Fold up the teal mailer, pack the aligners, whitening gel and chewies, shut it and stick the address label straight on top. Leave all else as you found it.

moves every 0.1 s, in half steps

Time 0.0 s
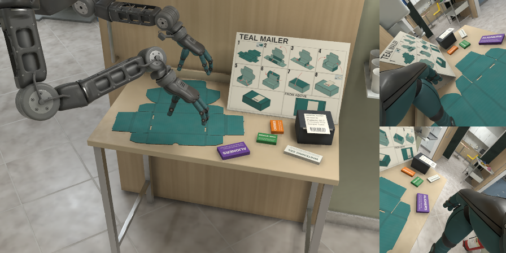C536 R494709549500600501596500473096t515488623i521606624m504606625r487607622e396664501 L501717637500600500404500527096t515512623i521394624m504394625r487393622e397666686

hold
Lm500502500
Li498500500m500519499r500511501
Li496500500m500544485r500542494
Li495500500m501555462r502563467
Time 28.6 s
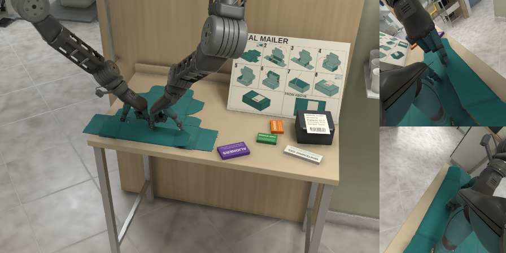C536 R475739573523597496408523532073t515488623i515608623m506544574r490540566e518625513 L447750595500600500403500525073t515514622i516395624m506456574r490460566e375629586

hold
Lt501485504
hold
Lt501484504
Li502514504
hold
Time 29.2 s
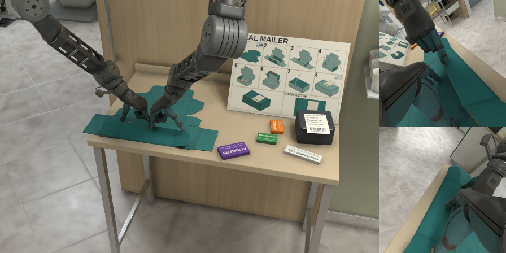C536 R475739573523597496408523532073t515488623i515608623m506544574r490540566e518625513 L446750595500600500403500525073t515514623i516394623m506456574r490460566e375629586

Lt501484504
Lt501484504
Lt501483504
Ri494508495
hold
hold
Lt501483504
hold
Lt501482504
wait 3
R507510515500506491500e484504507
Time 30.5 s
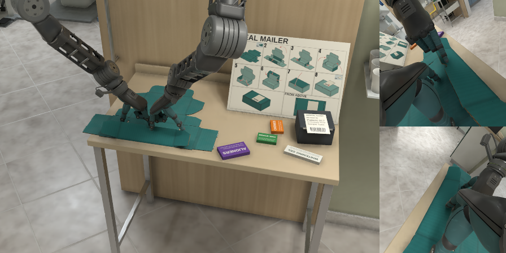C536 R475739573523597496408523532073t515488623i515608623m506544574r490540566e518625513 L446750595500600500403500525073t515513623i515394623m506456574r490460566e375629586

R506508508502506495500e497502503
R505500498502506499500e514498498
R503492488503504503500i494507495e521492488
R498484477501504506500 Lt500482504
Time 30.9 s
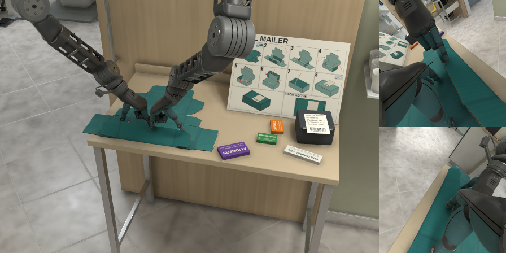C536 R475738572521598497408520533074t515488623i512611621m506544574r490540566e523625512 L446750595500600500403499525073t516512623i516394623m506456574r490460566e376629586

R495480465499504507500i498504497 Lt500482504
R494480457495504504500i500503498
R492482453495502502500i501502498
R492480458496502502500i502502499 Li501515504
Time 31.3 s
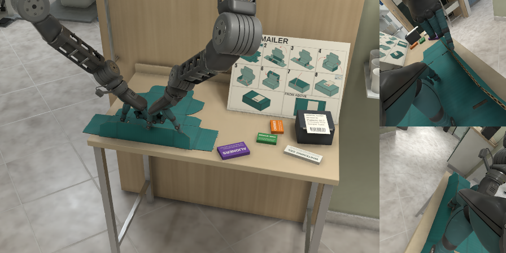C536 R473734564516598495408517535074t515488623i511610621m506544574r490540566e526621507 L446750595499600500403499525072t516512623i516393623m506456574r490460566e376629585

R494476463i503499501
R497478473i504497502 Lt499483504
R499484483i503497502
R499494487504500498500 L497526503
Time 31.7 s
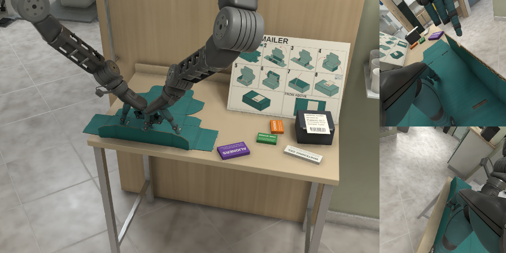C536 R472730558516599494408517535072t515488623i515607623m506544574r490540566e525616502 L446750595499600500403499525072t515512623i516393623m506456574r490460566e376629585

R500504485507498497500t500502501i500496501 L499526507
R497512479512496497500i500497501 L499526513t499484504
R500514485513496499500t500505501i500496501 L501526522
R505516496512494503500i500497501 L502526528i499515504
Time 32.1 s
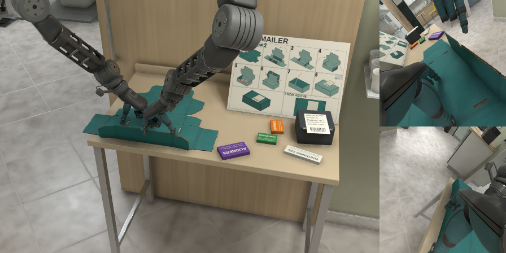C536 R471731554518598501407516534068t515491624i515603625m506544574r490540566e525614501 L446750596499600499403499526072t518512623i518393623m506456574r490460566e376630586

R510518508510492507500t500505501i500495501 L504526533t496484503
R515518518507492510500t500506502i500492502 L505524540t494485503i498516504
R514518522503492512500t500505500i500495500 L507524545506500504500t491485503i495516504
R515518524503492512500t500510501i500491501m500500499r500500499 L505524544t490486502i495516503
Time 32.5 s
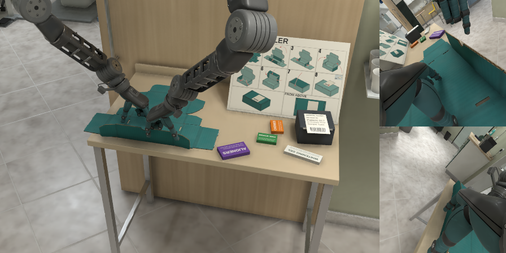C536 R472735557511599507405508530057t516497626i515595626m506544574r490540566e535619506 L447750599498600498404499526072t521511623i520393623m506456574r490460566e377631588

R514518522503492512500t500500499i500499499m500500501r501500500 L502524543t488486502i494516503
R514516520503492512500t500498499i500502499m500500501r500500501 L501524541t488486502i496516504
R515516519502492510500t500505500i500494500m500500499r500500499 L501524541t488486502i495517504
R512512517501494508500t500501500i500501500m500500499r499500500 L499524536t489487502i495517504
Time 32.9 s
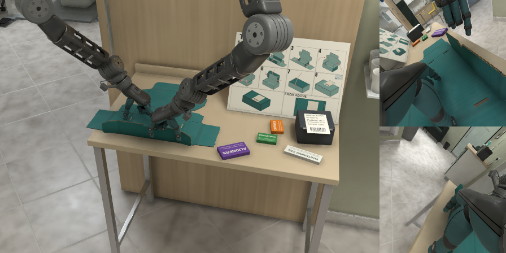C536 R474738560503599510403500524053t516500625i515592626m506544574r490540566e547625516 L448750604498600499404498526072t517511623i518392623m506456574r490460566e377632590

R509508511502496505500 L498524529t489487502
R503504507m500500501 Li495517504
L496524520t491488502
hold
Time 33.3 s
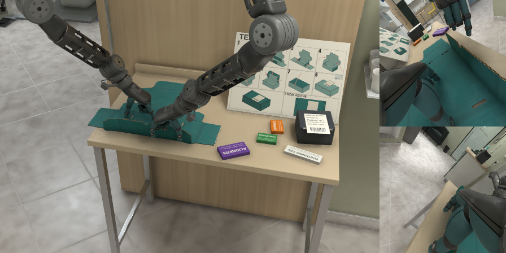C536 R475739561500599511403498522053t516501625i515594626m506544574r490540566e550626519 L449750605498600499404498526071t514510623i515392623m506456574r490460566e377632590

hold
Lt493489501i497517504
Lt493490501
R503500507 Lt494490501
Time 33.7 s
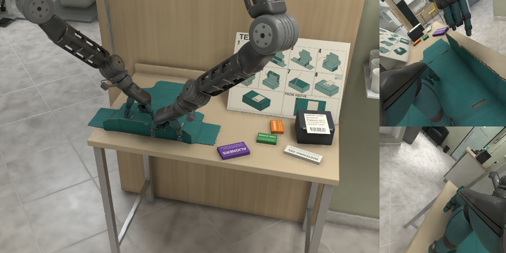C536 R475739561500599511403498522053t516501625i515594626m506544574r490540566e550626519 L449750605498600499404499526072t513511623i515392623m506456574r490460566e377632590

hold
hold
R502502504 Lt495489502
hold
Lt495490502
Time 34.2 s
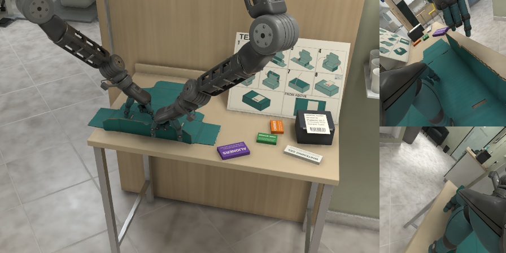C536 R475740562500599511403498522053t516501625i515594626m506544574r490540566e551626520 L449750605498600499404499527072t514511623i515393623m506456574r490460566e377632591

R502500504 Li498517504
Lt496490502
hold
Lt496490502
Lt496491502
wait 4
Lt496492502
hold
Lt496492501
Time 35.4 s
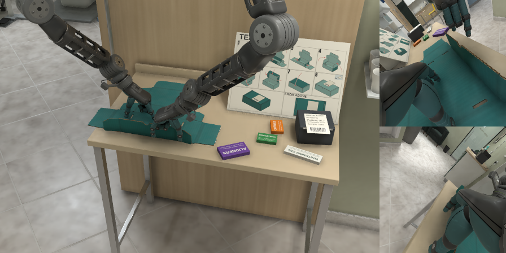C536 R475739562500599511403498522053t516501625i515594626m506544574r490540566e551626520 L449750605499600499404499527072t515512623i515393623m506456574r490460566e377632591

hold
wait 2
Lt496492502
Lt495493501
hold
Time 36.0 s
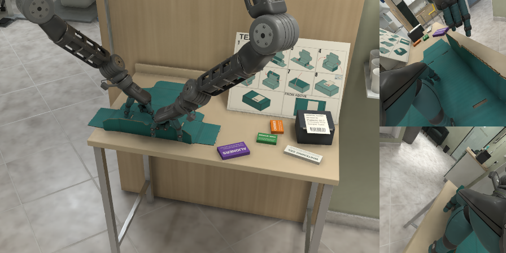C536 R475739562500599511403498522053t516501625i515594626m506544574r490540566e551626520 L449750606499600499404499527073t515512623i516393623m506456574r490460566e377632591

Lt495493501i496516503
hold
Lt495494501
hold
Lt495495501
hold
Lt496495500
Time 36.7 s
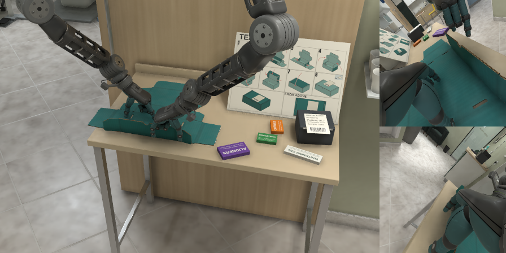C536 R475739562500599511403498522053t516501625i515594626m506544574r490540566e551626520 L449750605499600499404499527073t515513623i515393623m506456574r490460566e377632591

hold
hold
hold
Lt497495501
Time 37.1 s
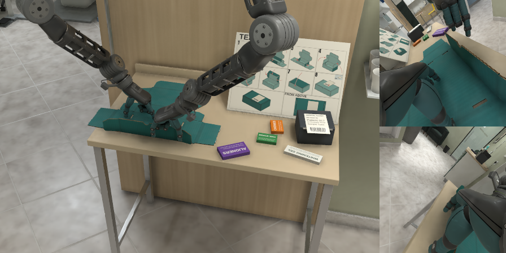C536 R475739562500599511403498522053t516501625i515594626m506544574r490540566e551626520 L449750605499600499404499527073t515512622i515392623m506456574r490460566e377632591

Lt496494501
Lt494493501
Lt495493501
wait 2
R504500509 L494514516
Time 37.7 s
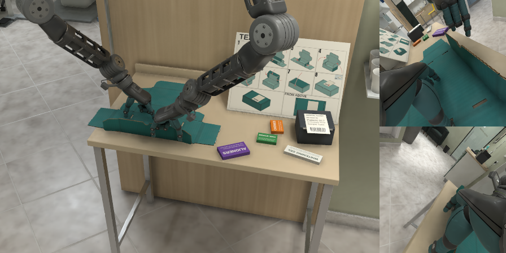C536 R475739562500599511403498522053t516501625i515594626m506544574r490540566e551626520 L449750605499600499404499527073t515512622i515392623m506456574r490460566e377632591

R506500513500502500500 L494504511506498504500t496494501
R507500515 L491490495508504503500i498516504e495488478
R502500510 L482480475513508501500t500498501i500513503
R501500506 L470482452522518495500t503503501i501504502
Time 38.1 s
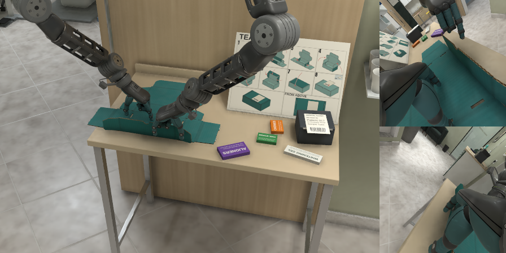C536 R477739564500599511403498523053t516501625i515594626m506544574r490540566e551627520 L447748605499600504405497530060t511507623i512408626m506456574r490460566e375630588

L463490442528524489500t504504500i503490498
L466502449525522491500t503504499i502488497
L476510461517514494500i502491498
L489516476t501502500i501493498
